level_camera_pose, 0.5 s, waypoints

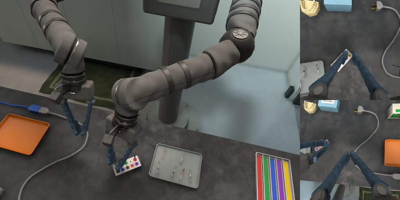R -212 613 361, -2 91 -42, -100 0 6, 3. L -102 672 281, -22 91 -36, -85 0 53, 14. Camera 722, 1 79 62, 100 -1 0
R447653340498591458400500506003 L475668320478591464415500553014

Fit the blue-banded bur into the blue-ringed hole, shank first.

R447653340498591458400500506000 L481659323485590460406500535014
